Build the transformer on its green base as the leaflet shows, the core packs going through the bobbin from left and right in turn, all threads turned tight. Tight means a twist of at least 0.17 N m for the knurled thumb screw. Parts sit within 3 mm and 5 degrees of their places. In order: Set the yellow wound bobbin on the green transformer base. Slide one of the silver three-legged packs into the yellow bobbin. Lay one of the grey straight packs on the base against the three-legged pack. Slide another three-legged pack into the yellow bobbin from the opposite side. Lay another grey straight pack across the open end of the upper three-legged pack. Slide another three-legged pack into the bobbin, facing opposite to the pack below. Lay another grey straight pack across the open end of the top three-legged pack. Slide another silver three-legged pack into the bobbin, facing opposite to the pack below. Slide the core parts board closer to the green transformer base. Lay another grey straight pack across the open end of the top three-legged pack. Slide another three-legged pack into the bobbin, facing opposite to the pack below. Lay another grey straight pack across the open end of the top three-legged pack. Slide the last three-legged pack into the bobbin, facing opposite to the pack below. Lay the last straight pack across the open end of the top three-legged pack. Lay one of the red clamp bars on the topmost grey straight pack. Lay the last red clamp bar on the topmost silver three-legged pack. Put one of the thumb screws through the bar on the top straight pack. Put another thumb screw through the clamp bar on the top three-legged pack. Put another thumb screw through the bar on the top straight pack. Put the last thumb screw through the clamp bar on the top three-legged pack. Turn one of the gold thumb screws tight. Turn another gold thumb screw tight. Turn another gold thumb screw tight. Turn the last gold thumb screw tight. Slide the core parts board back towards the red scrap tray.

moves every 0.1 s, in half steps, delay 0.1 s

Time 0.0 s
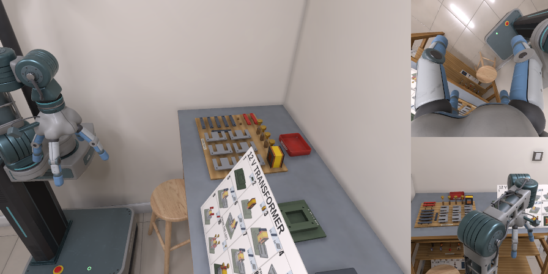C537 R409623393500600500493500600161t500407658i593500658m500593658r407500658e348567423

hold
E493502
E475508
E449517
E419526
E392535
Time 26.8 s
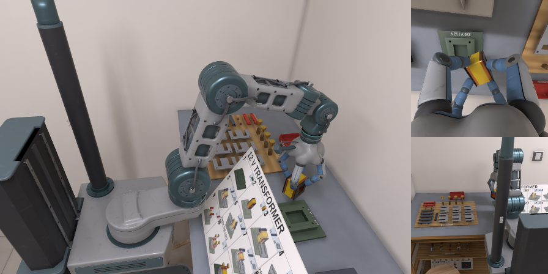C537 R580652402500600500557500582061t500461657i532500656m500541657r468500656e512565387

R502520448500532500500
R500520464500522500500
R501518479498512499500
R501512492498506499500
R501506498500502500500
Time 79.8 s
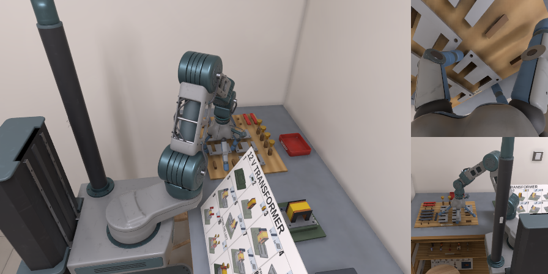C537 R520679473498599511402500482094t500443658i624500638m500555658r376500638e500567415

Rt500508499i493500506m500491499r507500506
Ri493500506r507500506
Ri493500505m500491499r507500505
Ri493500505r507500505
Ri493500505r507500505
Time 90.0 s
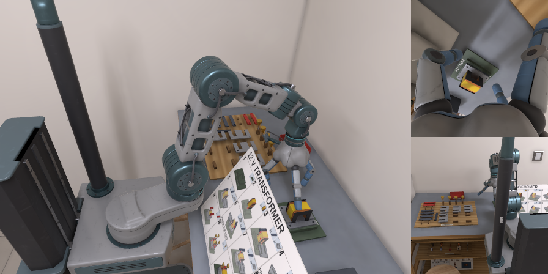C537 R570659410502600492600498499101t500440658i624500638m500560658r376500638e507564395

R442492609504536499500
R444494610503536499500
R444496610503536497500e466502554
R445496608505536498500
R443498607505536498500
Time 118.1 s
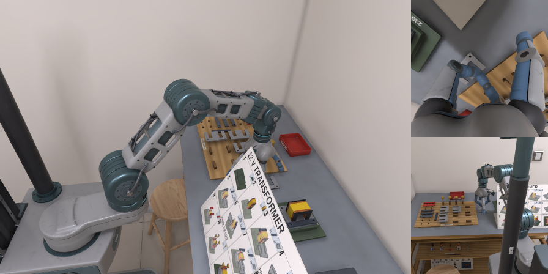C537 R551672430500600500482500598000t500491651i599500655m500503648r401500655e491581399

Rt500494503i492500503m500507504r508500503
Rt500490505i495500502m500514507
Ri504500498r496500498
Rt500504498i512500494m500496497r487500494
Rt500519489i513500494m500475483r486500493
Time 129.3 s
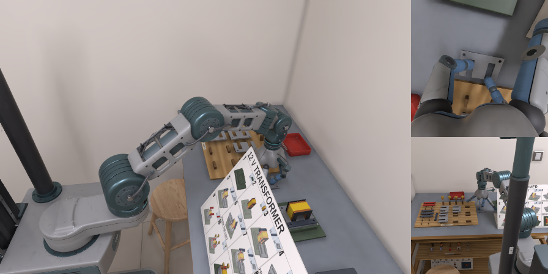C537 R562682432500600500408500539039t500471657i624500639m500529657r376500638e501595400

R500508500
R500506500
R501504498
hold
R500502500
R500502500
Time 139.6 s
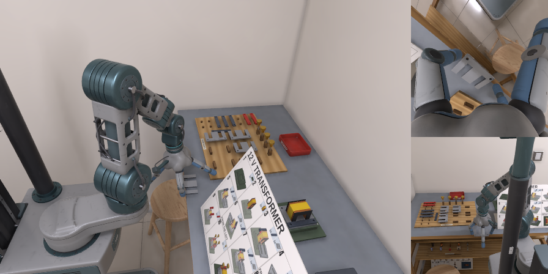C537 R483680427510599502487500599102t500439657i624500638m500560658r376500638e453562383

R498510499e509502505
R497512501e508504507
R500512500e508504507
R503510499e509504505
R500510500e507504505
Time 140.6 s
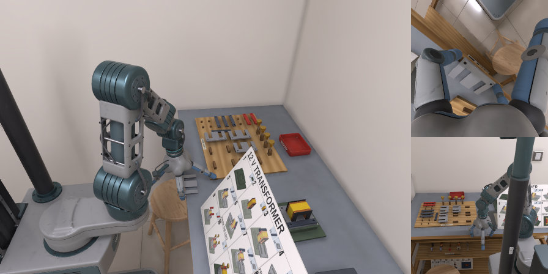C537 R482685427510599502488500599102t500439657i624500638m500560658r376500638e457563385

hold
hold
Rt500511500m500489500
Rt500505500m500493500r501500500
Rm500496500r500500499
Rt500504499m500494499r501500500
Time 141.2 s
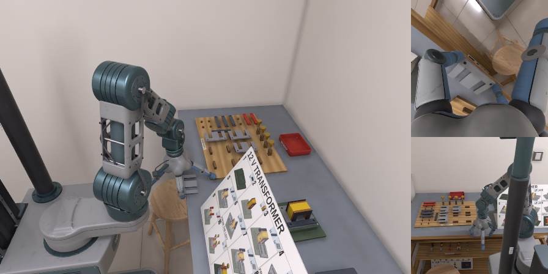C537 R482685427510599502488500599093t500444658i624500638m500556658r377500639e457563385

Rt500512498i497500503m500483497r503500503
Rt500518496i493500506m500473494r504500504
Rt500519497i493500506m500471494r506500505
R500500500t500519496i493500506m500470493r507500505e504502495
Rt500519497i493500505r507500505e505504493
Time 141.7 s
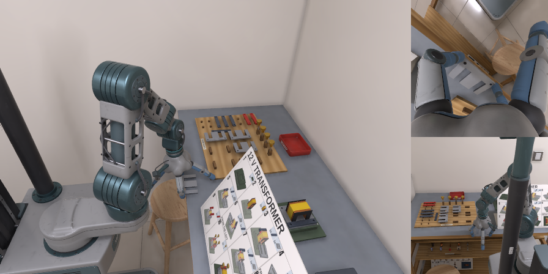C537 R482685427510599502488499599090t500446657i618500643m500555657r381500642e457563385

Ri493500505r507500505
Ri493500505r507500505
Ri493500505r507500505
Ri493500505r507500504e504504495
Ri495500503r507500504
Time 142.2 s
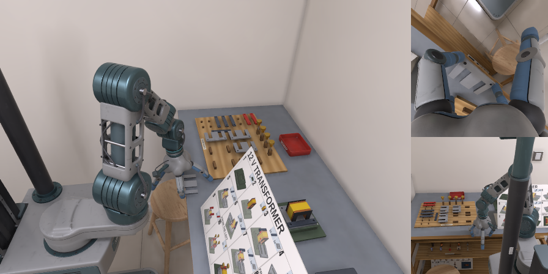C537 R482685427510599502488499599090t500446657i608500651m500555657r391500649e458564384

Ri499500500r507500504
Ri502500499
Ri499500500r505500503
Ri497500502r505500503
Ri499500501
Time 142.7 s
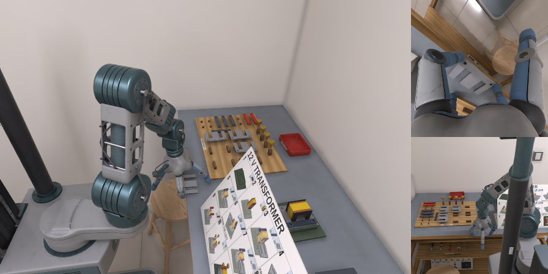C537 R483685427510599502488499599090t500446657i606500652m500555657r399500654e458564383

Ri498500501
R500494500i500500499
R500490500i502500499
R502482501i499500500e500500481
R506478502i496500502e500500477
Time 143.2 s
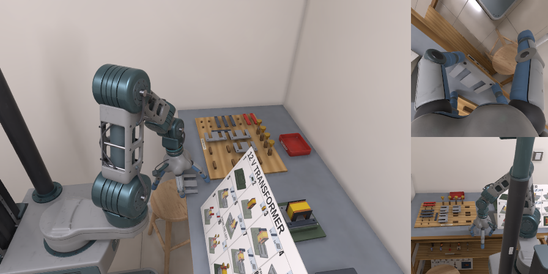C537 R483684427510599502488499599090t500446657i605500652m500555657r403500656e458564383

R516478503i499500500
R526482511i498500501
R531486513i497500501
R532488511
R528490510
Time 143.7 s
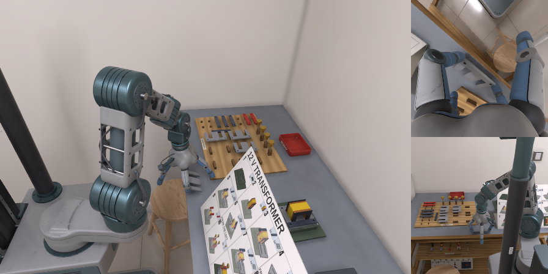C537 R488679429510599502488499599090t500446657i601500654m500555657r403500656e459565380

R525492509499500497500i497500501
R517492506
R511494504501500498500
hold
hold
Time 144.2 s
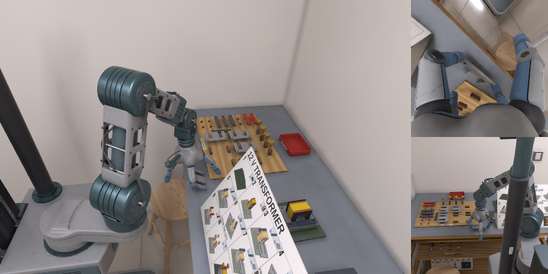C537 R493678431511599501488500599090t500446657i597500656m500555657r403500656e461565382

R500498500
hold
hold
R504492501
R510482501
R518472502
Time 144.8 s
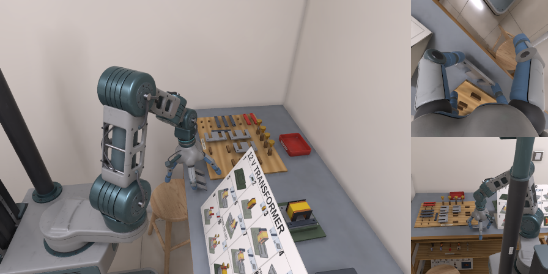C537 R493677431511599501488500599090t500446657i597500656m500555657r403500656e461565381

R526464505500504500500
R530458506501516503500
R531456509503528503500
R532462511503540503500
R530470512503548503500
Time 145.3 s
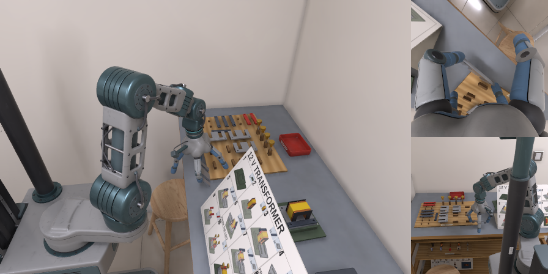C537 R500668432510599501499499600090t500446657i597500656m500555657r403500656e461564379

R529480514505554504500
R531488513505556504500
R532492511503556503500
R531494513502556505500
R533494516502556505500
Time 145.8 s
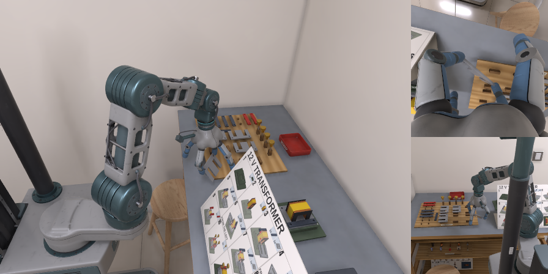C537 R508663435507600501546496589090t500446657i597500656m500555657r403500656e465566383

R535496514503554503500
R537498515503554503500
R537500515501552503500
R535502514501550503500
R533502516501548503500
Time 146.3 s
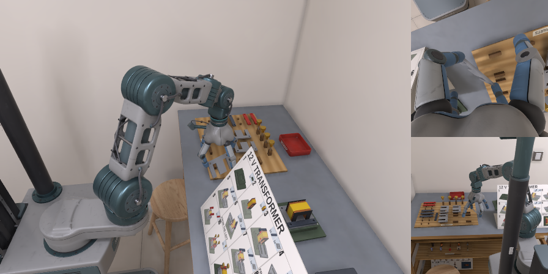C537 R518663440502600500586498552090t500446657i597500656m500555657r403500656e472569391

R527502514501542503500
R524502511501536503500
R520502509499526502500
R516500508500518500500
R513500507500510500500
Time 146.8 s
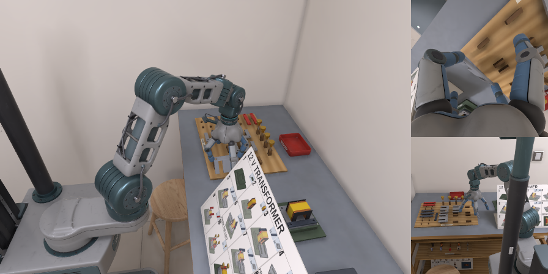C537 R524663443500600500597500522090t500446657i597500656m500555657r403500656e477572396

R507500505500504500500
R502500501500502500500
hold
hold
R500498500
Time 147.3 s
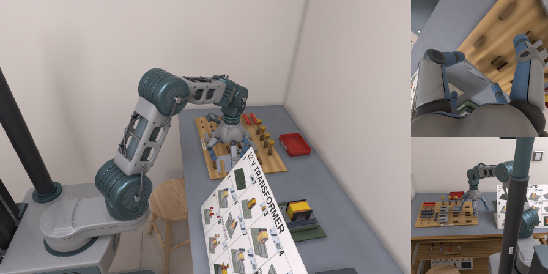C537 R526664444500600500599500517090t500446657i597500656m500555657r403500656e478573397

hold
hold
R497502508
R496506518
R493508525
R495512526
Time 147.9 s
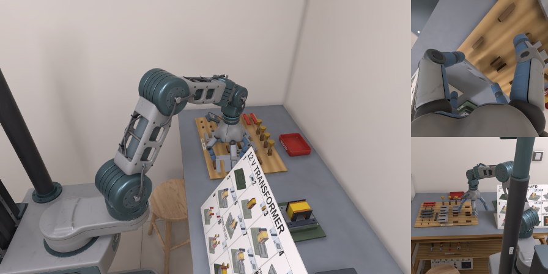C537 R526665446500600500599500517090t500446657i597500656m500555657r403500656e478574399

R495514526
R495516526501500498500
R496520524
R495520521
R496520522
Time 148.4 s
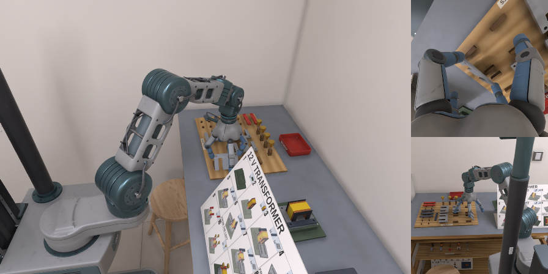C537 R524669453500600500599500517090t500446657i597500656m500555657r403500656e479577405

R495522520
R496524518
R497526514
R499526510
R498524506
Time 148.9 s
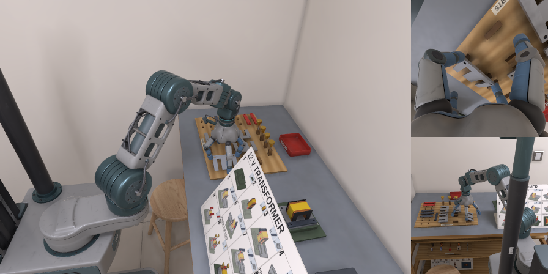C537 R524675457500600500599500517090t500446657i597500656m500555657r403500656e480579408

R499518502
R500512500
hold
hold
R500500500
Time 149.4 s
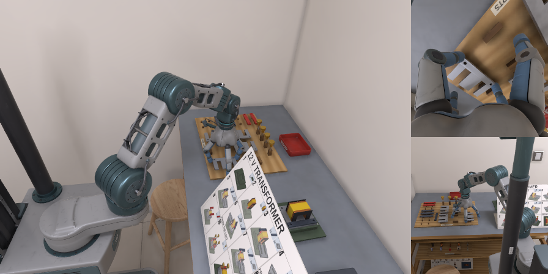C537 R523679458500600500599500517090t500446657i597500656m500555657r403500656e481581410

hold
hold
hold
hold
hold
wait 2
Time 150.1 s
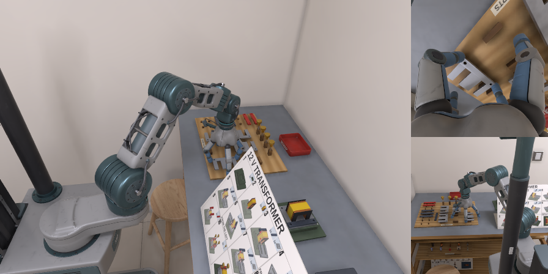C537 R523679458500600500599500517090t500446657i597500656m500555657r403500656e481581410

hold
hold
hold
hold
hold
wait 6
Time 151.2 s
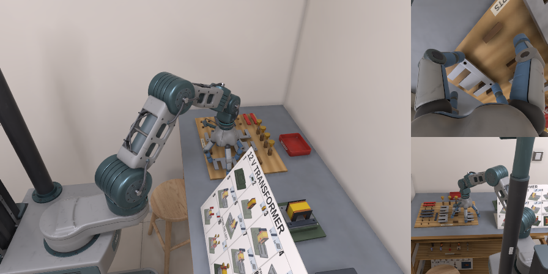C537 R523679458500600500599500517090t500446657i597500656m500555657r403500656e481581410

hold
hold
hold
hold
hold
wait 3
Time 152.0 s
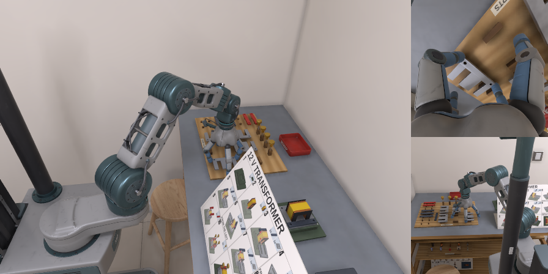C537 R523679458500600500599500517090t500446657i597500656m500555657r403500656e481581410

hold
hold
hold
hold
hold
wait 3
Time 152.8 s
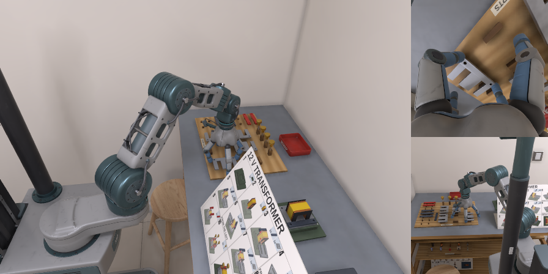C537 R523679458500600500599500517090t500446657i597500656m500555657r403500656e481581410

hold
hold
hold
hold
hold
hold
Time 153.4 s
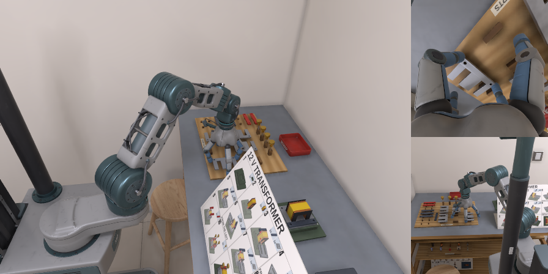C537 R523679458500600500599500517090t500446657i597500656m500555657r403500656e481581410

hold
hold
hold
hold
hold
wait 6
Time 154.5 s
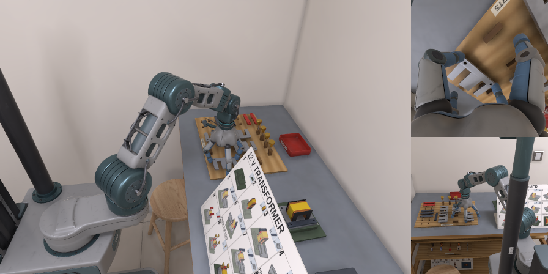C537 R523679458500600500599500517090t500446657i597500656m500555657r403500656e481581410

hold
hold
hold
hold
hold
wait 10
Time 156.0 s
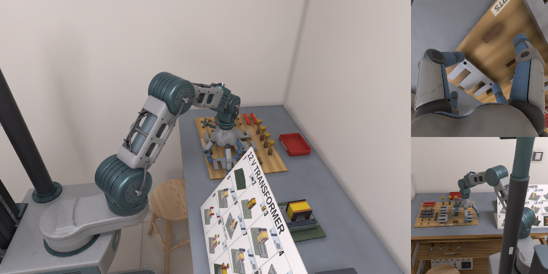C537 R523679458500600500599500517090t500446657i597500656m500555657r403500656e481581410

Rt500511499m500481497
Rt500502500m500497500
Rt500498500m500502500
Rt500497500m500504500
Rt500496500m500504500
hold
Rt500497500i502500499r498500499
hold
Rt500499500m500502500
hold
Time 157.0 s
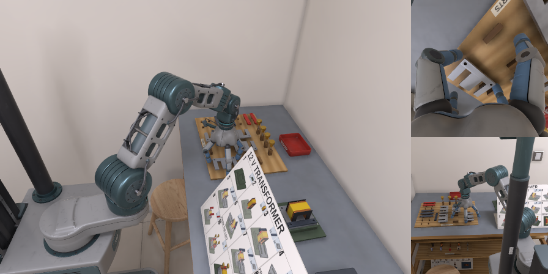C537 R523679458500600500599500517100t500440657i598500655m500559657r401500655e481581410

R500498500m500503500
R500490500
R500478500
R498460499i506500497m500499500r494500497e495492485
R489448507502500501500i513500493r485500491
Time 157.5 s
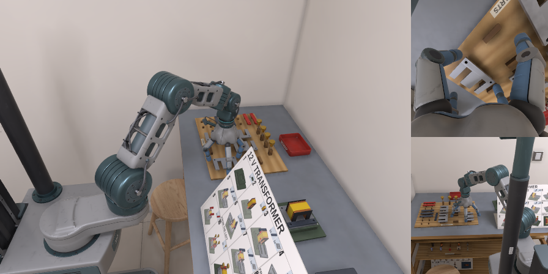C537 R523676458500600500599500517103t500440657i598500655m500562657r401500655e480580409

R468444518506502502500i519500488r483500490
R448452535508500503500i517500489r486500490
R432470544509500503500i514500490r488500490
R432488544509500503500r492500493
R443502535508500503500i505500496r494500494
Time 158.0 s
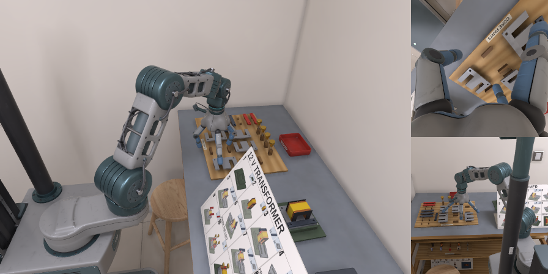C537 R512665466499600506599500516101t500440657i620500641m500560657r381500643e474575406

R459512526506500502500
R478516514504500501500
R492512506i501500499
R497508501502500501500
R497506501
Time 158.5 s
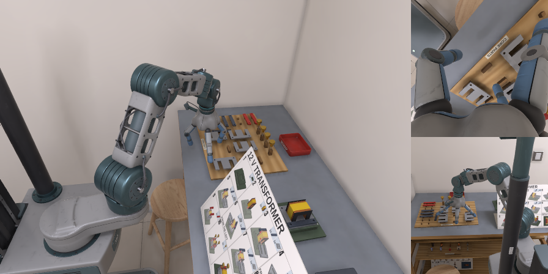C537 R504667471498600510599500516101t500440657i624500639m500560657r376500639e471574408

hold
hold
hold
B502500500
B512500500
B526500500
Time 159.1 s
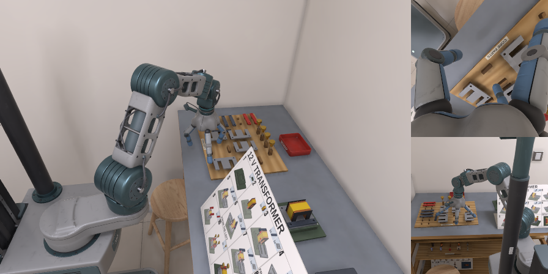C537 R504668471498599510599500516101t500440657i624500638m500560657r376500639e471574408

B540500500
R504502499 B550500500
B555500500
B555500501
B551500501
